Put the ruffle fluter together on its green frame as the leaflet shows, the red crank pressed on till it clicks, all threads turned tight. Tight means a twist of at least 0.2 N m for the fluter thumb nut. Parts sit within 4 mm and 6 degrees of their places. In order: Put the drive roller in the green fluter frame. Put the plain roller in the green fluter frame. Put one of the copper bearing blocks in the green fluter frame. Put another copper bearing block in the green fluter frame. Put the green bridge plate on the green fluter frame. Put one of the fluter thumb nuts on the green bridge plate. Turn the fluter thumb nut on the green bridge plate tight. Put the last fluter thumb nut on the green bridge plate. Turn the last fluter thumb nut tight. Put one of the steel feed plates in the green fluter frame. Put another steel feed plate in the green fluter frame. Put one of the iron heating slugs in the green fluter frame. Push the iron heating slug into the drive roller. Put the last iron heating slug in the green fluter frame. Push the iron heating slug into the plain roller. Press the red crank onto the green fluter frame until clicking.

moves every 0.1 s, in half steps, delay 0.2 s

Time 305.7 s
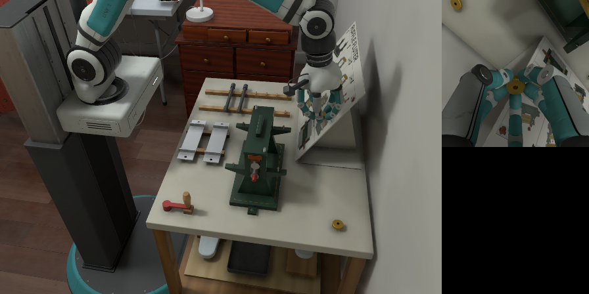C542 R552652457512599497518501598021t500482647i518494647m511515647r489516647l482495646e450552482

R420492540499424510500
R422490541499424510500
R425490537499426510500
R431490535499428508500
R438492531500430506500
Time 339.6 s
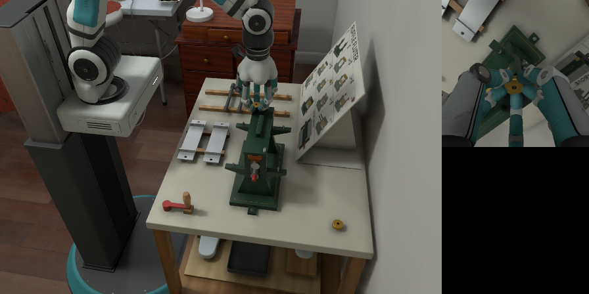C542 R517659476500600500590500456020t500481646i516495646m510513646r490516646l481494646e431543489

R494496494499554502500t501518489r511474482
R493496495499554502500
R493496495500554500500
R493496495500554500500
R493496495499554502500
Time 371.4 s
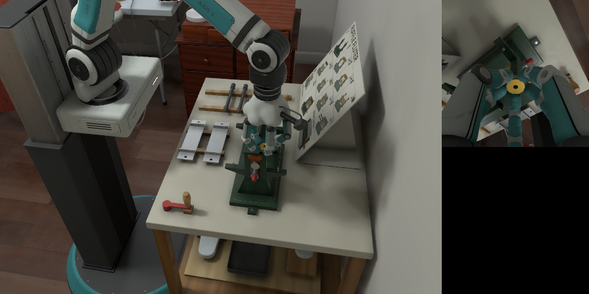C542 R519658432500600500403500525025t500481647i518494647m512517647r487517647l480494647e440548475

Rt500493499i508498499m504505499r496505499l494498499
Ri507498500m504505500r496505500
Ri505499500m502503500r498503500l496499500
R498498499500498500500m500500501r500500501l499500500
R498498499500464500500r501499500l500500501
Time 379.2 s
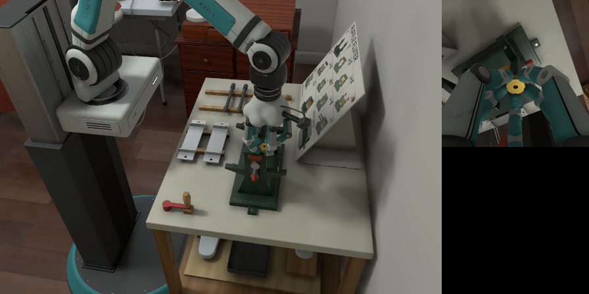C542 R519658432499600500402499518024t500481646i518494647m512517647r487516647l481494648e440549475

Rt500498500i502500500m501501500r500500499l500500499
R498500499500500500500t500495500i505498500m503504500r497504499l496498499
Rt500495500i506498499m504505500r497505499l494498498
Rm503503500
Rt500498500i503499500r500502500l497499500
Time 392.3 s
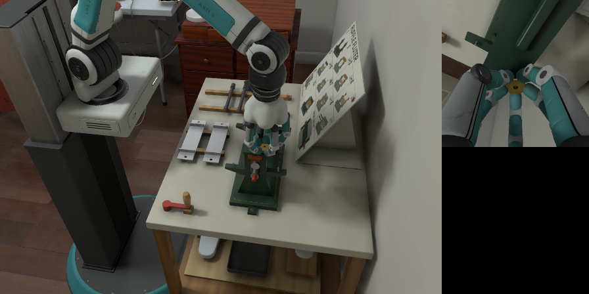C542 R519659432500600499579500438020t500483646i516493647m511515646r489515646l483494646e440548475

R499496496498522499500
R499496496498546499500
R499496496498552499500
R499496496500554500500
R499496496500554500500i476514482m484479483
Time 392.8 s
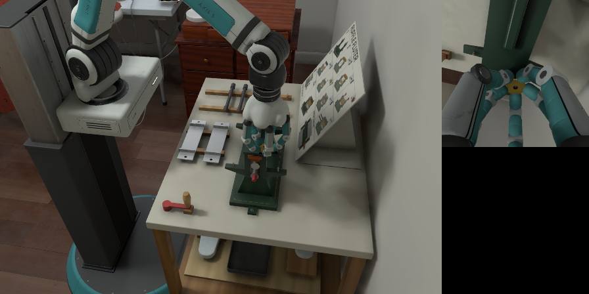C542 R519659432500600500558500419020t500483646i516493647m511515646r489515646l483494646e440548475

R499496496499554497500
R499496496499554497500
R499496496500556500500i476516481r512477483l524508484
R499496496500556500500
R499496496498552499500m481481483r510475483l525505484
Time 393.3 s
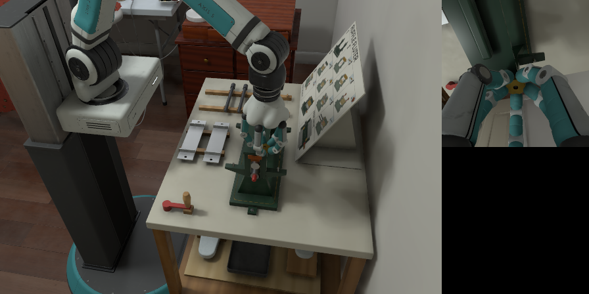C542 R519659432500600500515500401020t500483646i516493647m512514646r490516646l483495646e440548475

R499496496498540499500
R499496496500526500500i477519481r509474483l525503484
R498496495501520498500
R498496495499520497500i478520481m480483483r507473483l526502484
R497496497498520499500
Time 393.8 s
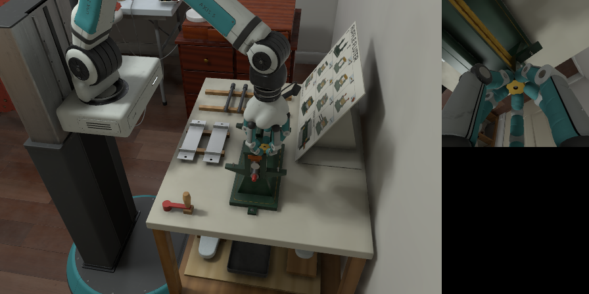C542 R519659432499600500475500403021t500483646i515491646m513513646r492517646l482497646e441549475

R496496499500518500500t500518489i477512483m480486485l528500483
hold
R496496499500504500500i478502487m480487486l529499483
Ri478500487r511478485
Ri477499487m480488486r512479485
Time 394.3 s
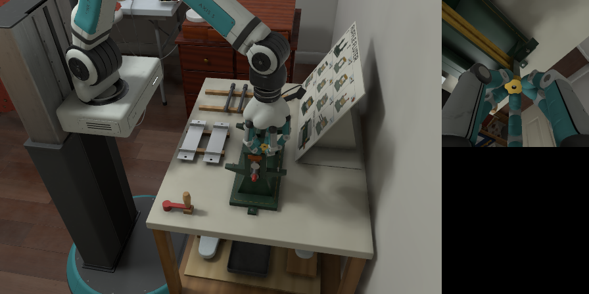C542 R519659432500600500461500408020t500481646i516504644m512512645r488514646l481497646e440548475

hold
Rt500520488i477498487m479489486r513480485l529499482
R497496501i476497487m479489487
R497494501
Ri476496487m479490487r514481486l530499482
Ri475495486m482488487r514482486
Rt500521487i474495485m491485489l530500481
Ri473494485m496485492r513483487l530501481
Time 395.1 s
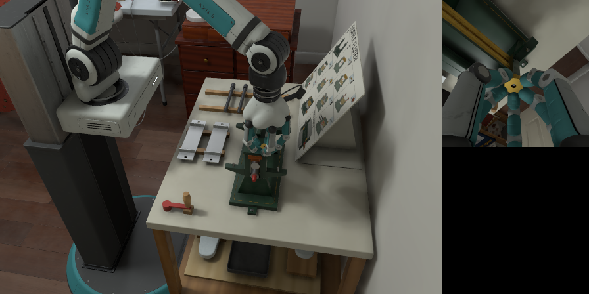C542 R519659431500600500461500408020t500480647i517501646m503516644r488513645l481495646e440548475

R499496502500514500500t500522487i472494484m501486495
R499496502500536500500i471493483m502486495l529503481
R501496503500550500500m502486495r511484488
R501498503500554500500
R502498501501556498500t500523486i470498481m501487495r507484489l530499481
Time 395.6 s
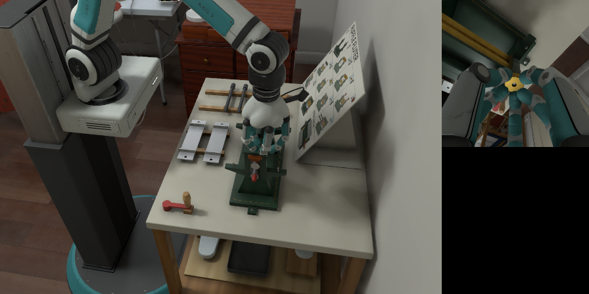C542 R519659431500600500445499416018t500479647i518497647m501514643r491513645l482496646e440548475

R504500501501556498500r504485491l529497481
R503506499500548500500t500522486i473508482m498487493r503485492l526493484
R503508499500534500500t500514492i478515484m489481485r510483487l523503485
R503508499500524500500
R503508497500520500500
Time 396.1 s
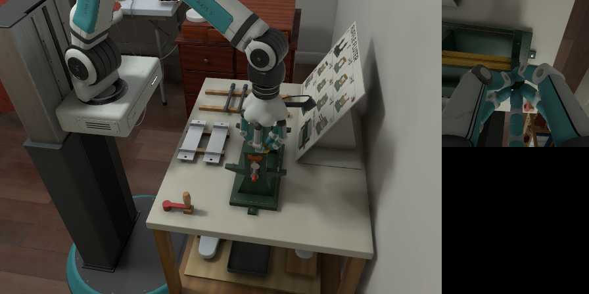C542 R518657432500600499413499450012t500486644i513487645m508512645r494512644l485499645e440548475

R503508497500520500500
R501500498500496500500
hold
hold
hold
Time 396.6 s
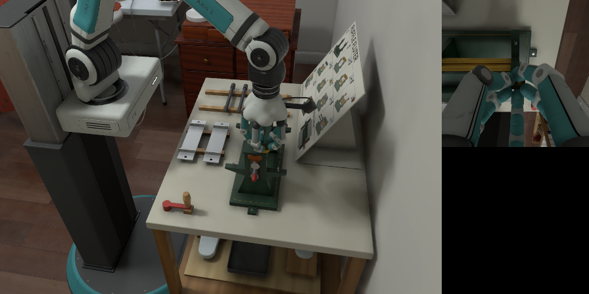C542 R519657432500600499410499456012t500487644i513488646m508513645r494513644l485500645e439548475

hold
R498498499500500500500
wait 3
Ri478514483l522503485
Rt500507495i485511488m492487490r505488491l515501490
Rt500496500i499507497m500499498r497499499l501497498
Rt500489502i510503500m507507501r491507502l491494501
R498498499t500487503i512503501m508509502r490509503l489493502
Ri512502502l490493503
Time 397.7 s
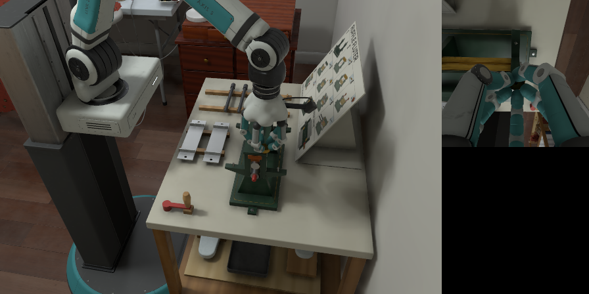C542 R519657432499600500410499456014t500485643i514489645m508513644r493513643l484500644e439548475

Rt500497501i506501501r497504501l496496501
Rm501501501
hold
Ri499500500
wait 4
R498500499
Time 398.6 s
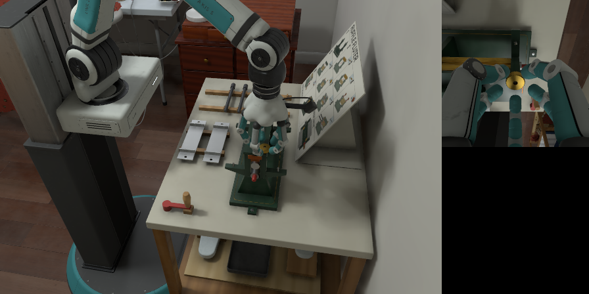C542 R519657432499600500410499456037t500474647i525492646m516521647r485521646l475492646e439548475

hold
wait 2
R501506498
R501512498t500502500m498498500r500499501l501500501
R501508498t500505500i496501501m496495500r502497501l504501501
Rt500505500i496501500r503496500l504502500
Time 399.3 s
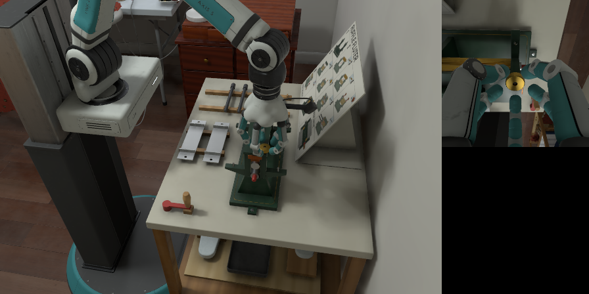C542 R519659432499600500410499456036t500474647i525492646m516521647r485521646l475492646e440549475

Rt500505500i495501500m496495499r504495499l506502499
Rt500505500i495502500m496495500r504495500l506502500
Rt500505500i495502500m497495500r503496500l505502500
Rt500500499i495502500m500499500r500500499l500500499
Rt500503498i498501499m497496498r502497498l504501498
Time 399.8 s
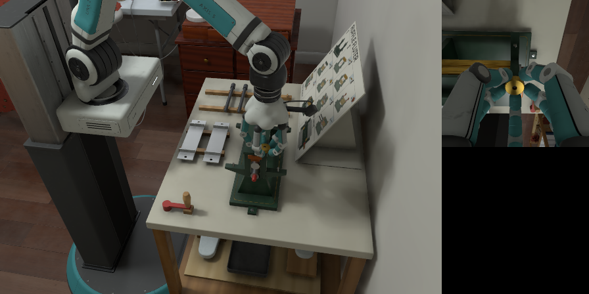C542 R519659432499600500410499456024t500480647i520494647m511516647r488517647l480493647e440549475

Rt500510495i489503493m491488492r508489493l514505493
Rt500517492i480506487m486481486r514481488l523508487
R498498499500504500500t500515492i482506489m487482487r513482489l521507488
R498498499500522500500r512483489
R498498499501540498500
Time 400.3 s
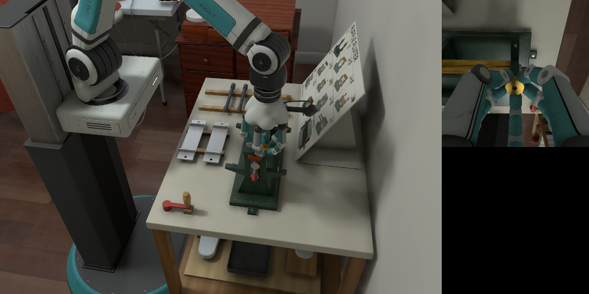C542 R519659432499600500410499457020t500482647i517495646m510514647r489516647l482494647e441549475

R498498499501548498500m486483487r510482488
R498498499498550499500t500516491i480508487m483482485r509479486l522505487
R498498499500550500500t500518490i478510486m480481483r509476485l525503485
R498498499500546500500t500520488i478513483m478481481r509473482l529501482
R498498499500530500500i479515484m477483482r507472483l530498482
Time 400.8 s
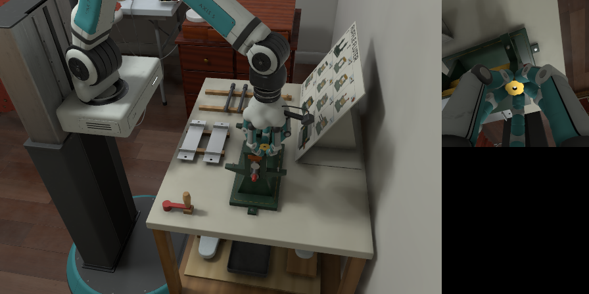C542 R519660432500600499400500495020t500482647i515492646m513511647r494518646l481498646e440549475

R499496502i481517485m476485482r505471483l531495482
Ri482518485m475486482r504470483l531494482
Rm474486482l531492482
Rt500515492i484511489m482486487r507477487l525497487
Rt500505498i495505497m493496497r502492497l509499497
Rt500499500i500499500m500501500r501501500l500501500
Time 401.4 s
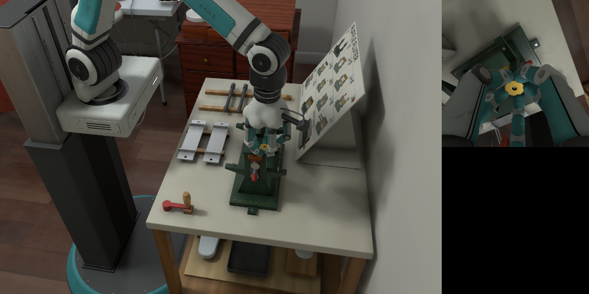C542 R519660432499600500401499512020t500482647i514491645m514509646r493518646l481499646e441549475

Rl499500500
Rt500499499i500500499m499501499r499500499
Ri501501499m499501499l499498499
Rt500497499i503500499m500502499r497501499l498498499
Rt500494500i508500500m502508499r493503499l494495499
Ri508501501m502510499r492503500l496494500
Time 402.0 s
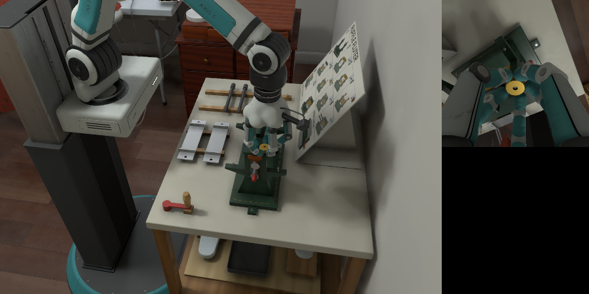C542 R519659432499600500401499512025t500480646i516489645m517511647r494521646l478500646e441549475

Ri506502502m500509501r494501501l498495501
Ri503502501m499504501r497499501l500497501
Rm498501501
Rl501499500
hold
hold
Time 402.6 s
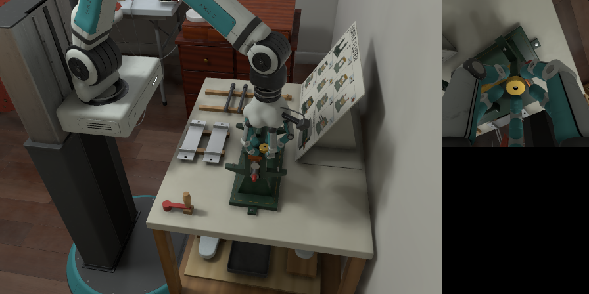C542 R519659432499600500401499512037t500474646i524492647m516521647r485522646l475493647e441549475

R496474499t500496500i504499500m502503500r497502500l497498500
R496450501t500493500i507498500m504506500r495505500l493497500
R496446501t500490500i510497500m506508500r494508500l490497500
R497456501t500489500i511497500m506509500r493509500l489497500
R498476499t500489500i511497500m507509500r493509500l489497500
Rt500489500i511497500m507510500r493509500l489496500
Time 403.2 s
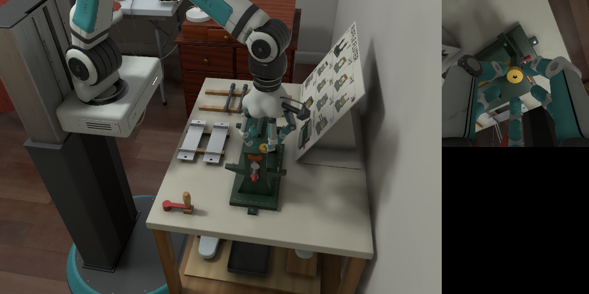C542 R519650432500600499401500512052t500466646i532489646m520527647r480527646l468490647e437547477

R498498499t500489500i511496500m507510500r493510500l489496500
Rt500489500i512496500m507510500r493510500l489496500
Rt500489500i512496500m507509500r493510500l489496500
Rt500489500i511496500m507509500r493509500l489496500
Rt500491500i509497500m506508500r494508500l490497500
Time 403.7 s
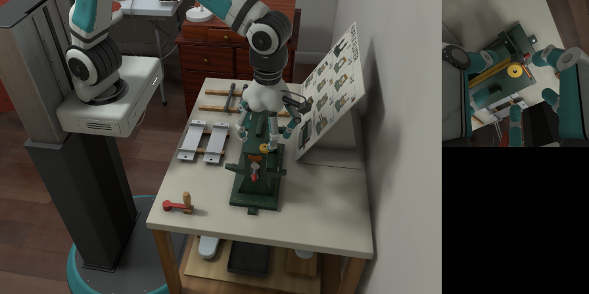C542 R519648432499600500401499512084t500450647i547485647m529540647r471540647l453485647e436547477

Ri506498500
hold
B495501500
B483503500
B468507501
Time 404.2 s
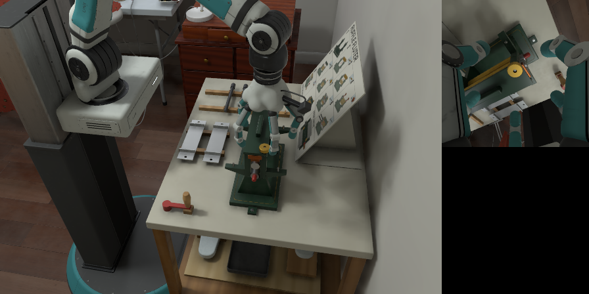C542 R519648432499600500401499512109t500438647i559481647m537550647r463550647l441481647e436547477

B456509502
B451510501
B454509501
B464507501
B478504501
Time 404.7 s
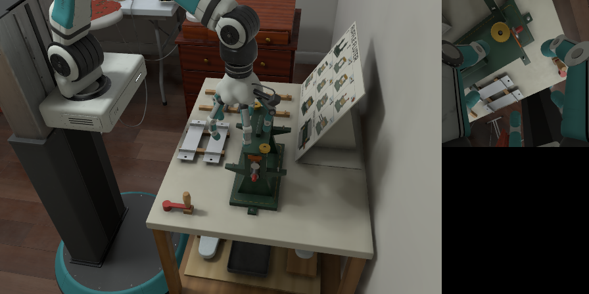C542 R501648440500600500401500512109t500438647i559480647m537551647r463551647l440481647e419546485

B493504500
B502510501
B504517502
B503516501
hold
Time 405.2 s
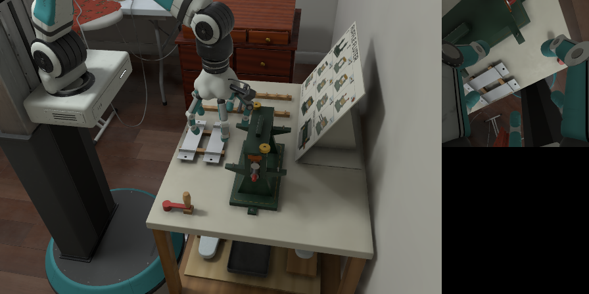C542 R493649446499600500401499512109t500438647i559480647m537551647r463551647l440481647e411547492

hold
hold
hold
hold
hold
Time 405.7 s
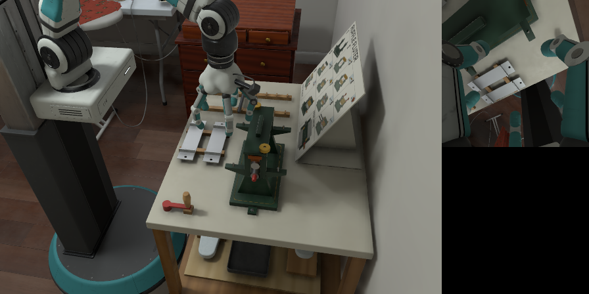C542 R494648449499600500401500512109t500438647i559480647m537551647r463551647l440481647e412547494

hold
hold
R494504506498482495500t500497500i503499500m501502500r499502500l498499500
R488510515493460489500t500494500i506498500m503505500r497505500l494498500
R481514523490444486500t500491500i509497500m505508500r495508500l491497500
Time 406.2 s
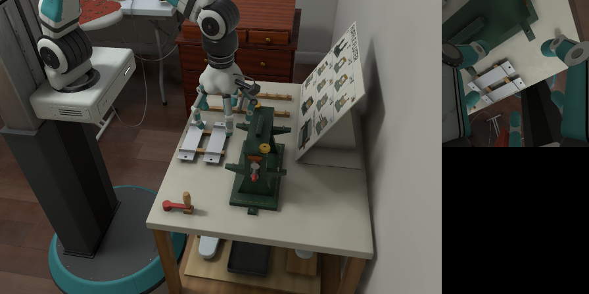C542 R494648450499600500401499512109t500438647i559480647m537551647r463551647l440481647e412547494

R479516529486434485500t500490500i510497500m506509500r494509500l490497500
R477520530482428485500t500489500i511497500m507509500r493509500l490497500
R477522530479426486500t500489500i511497500m507509500r493509500l489497500
R477524530479426488500t500491500i508497500m505507500r494507500l491497500
R477526530478426490500t500495500
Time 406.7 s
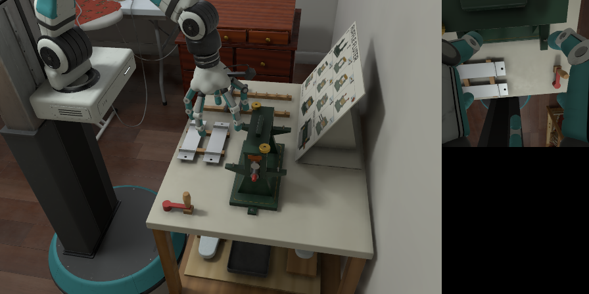C542 R491653456514599492410509458134t500425647i572477647m544561647r456561647l429477647e401543500

R477526530477426494500
R479526529475426498500
R481526529475426500500
R481526529473426499500
R481526529472426501500
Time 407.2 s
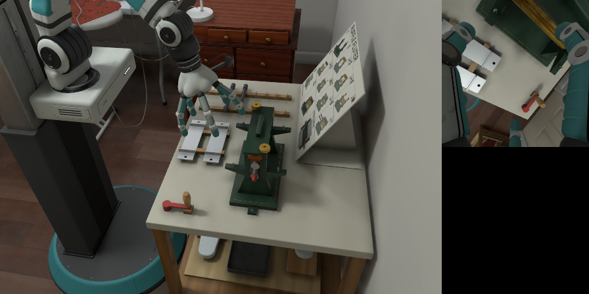C542 R485661465530594486468496405152t500416647i580474647m549568647r450568647l420474647e391541506

R481524529473426505500
R484524528472426507500
R486524527474428508500
R488522528474428508500
R490522528474426508500
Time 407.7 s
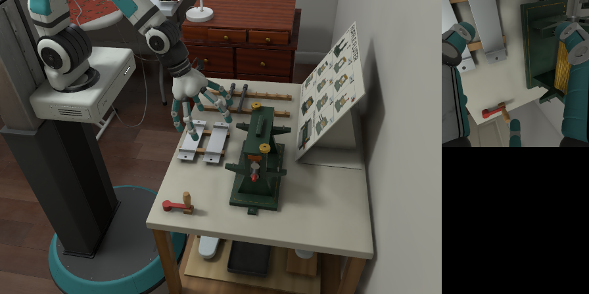C542 R481668474537592486538471412152t500416647i580474647m549568647r450568647l420474647e389540507

R490520528473426510500
R492520529475428512500
R492518529475428512500
R493516527475426512500
R492510523477426511500
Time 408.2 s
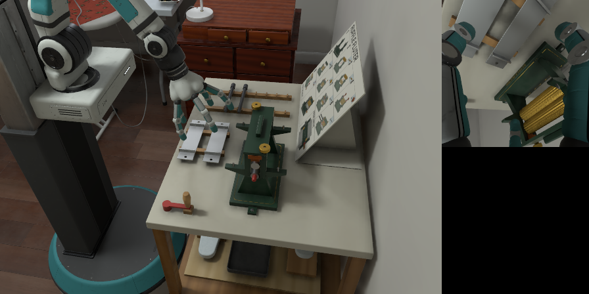C542 R479674481537592488583461461152t500416647i580474647m549568647r450568647l420474647e390540507

R491504520477426511500
R486498516475426510500
R485494514475426510500
R483492511477426511500
R481496512478426514500
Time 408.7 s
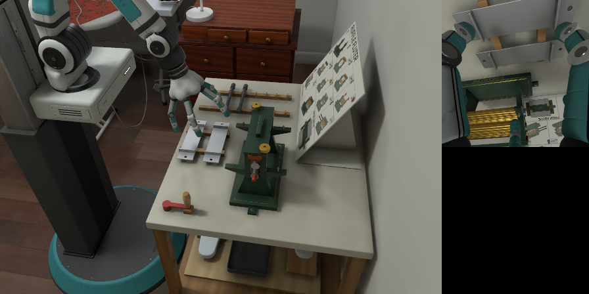C542 R476676488534594492589471535152t500416647i580474647m549568647r450568647l420474647e391540508

R475506510481426517500
R470514508483426519500
R464522506486428523500
R458528506490432524500
R458530506494442523500
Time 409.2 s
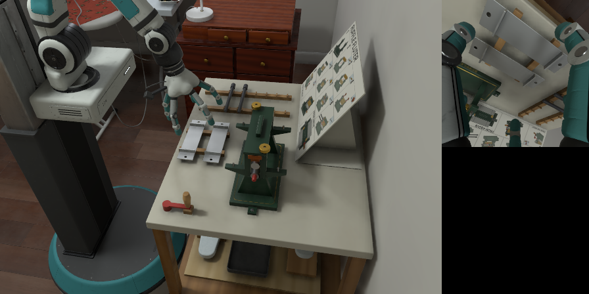C542 R469678491523597495538496592152t500416647i580474647m549568647r450568647l420474647e390540508

R459526509499452521500
R461522508500464519500
R466518505501474515500
R480510503501486509500
R494502500
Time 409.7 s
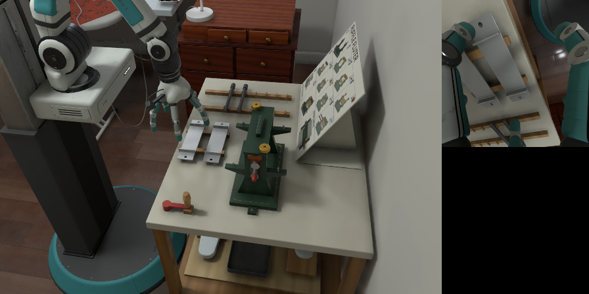C542 R458685494505600498492502600152t500416647i580474647m549568647r450568647l420474647e396541507

hold
hold
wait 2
R503516497
R508534496501500498500
R508542496
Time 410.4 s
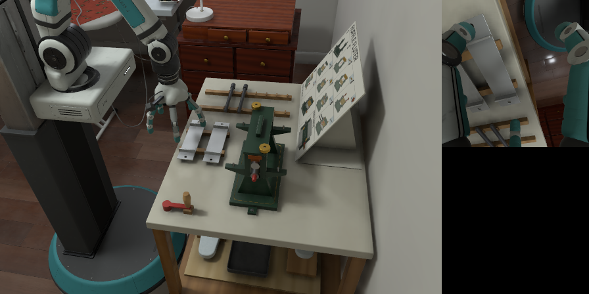C542 R456686494502600499488501599152t500416647i580474647m549568647r450568647l420474647e396541507

R505542498
R501536498
R498528499
R498516499
hold
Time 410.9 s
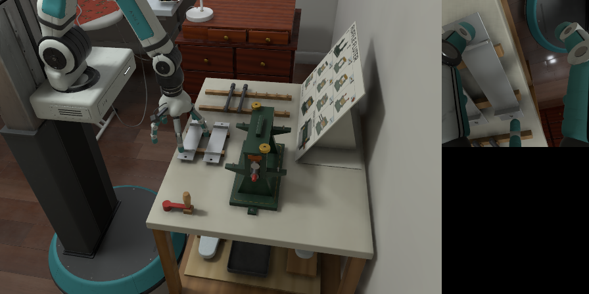C542 R458698494503600499488501599152t500416647i580474647m549568647r450568647l420474647e411545504

hold
hold
Rt500505500i498501500m499498500r502498500l502501500
Rt500506500i496502500m498497500r503497500l504501500
Rr503497500
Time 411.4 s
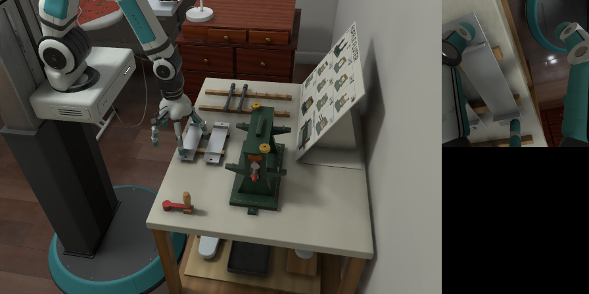C542 R458699494503600499488501599151t500417647i579474647m549567647r451567647l420474647e412545503

Rt500502500i496501500m498497500r502497500l504501500
Rt500501500i496501500r502497500l503501500
Rt500501500m498497500r502497500l503501500
Rt500502500i496501500r502497500l503501500
Rt500503500i496501500m498497500r500501500l503501500
Rt500503500l503501500
Rt500498500i496501500m498497500l503501500
Ri496501500l503501500
Ri496502500m498497500r499500500l504501500
Ri496502500
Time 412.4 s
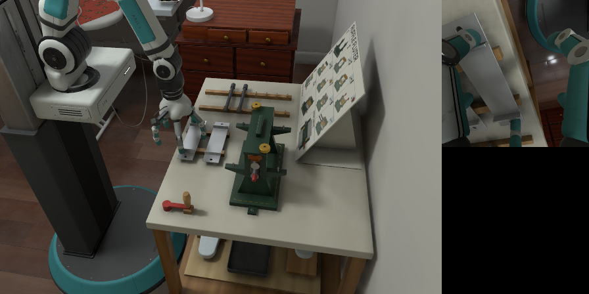C542 R458699494503600499488501599137t500422647i566478647m543559647r454564647l432478647e412545503

Ri496502500m498497500l504501500
Ri496501500m498497500l504501500
Ri496501500l504501500
Ri496501500m498497500l504502500
Ri496501500m498497500l504502500
Ri496501500m498497500l504502500
Ri496501500m498497500l504501500
Ri496502500m498497500l504501500
